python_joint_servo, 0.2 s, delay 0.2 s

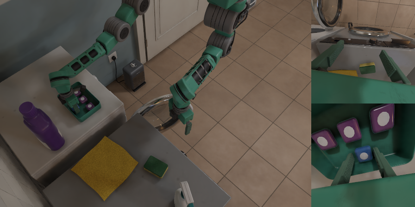R joints -7 20 32 41 142 114 153, 580 -162 860, 0 0 -100, 6 100 0, 54. L joints 15 -67 90 85 128 138 102, 308 319 977, 0 0 -100, 18 98 0, 104. Torso joints 437. Base. Camera 767 684 2053, -36 -40 -84, -72 69 -3
right.servo_j([-0.128, 0.346, 0.567, 0.717, 2.481, 1.993, 2.675])
right.gripper.move(0.054)
left.servo_j([0.263, -1.162, 1.563, 1.476, 2.226, 2.404, 1.787])
left.gripper.move(0.104)
torso.move(0.437)
base.move(0.000, 0.000, 0.000)

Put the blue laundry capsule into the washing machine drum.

right.servo_j([-0.128, 0.345, 0.566, 0.718, 2.481, 1.993, 2.679])
right.gripper.move(0.035)
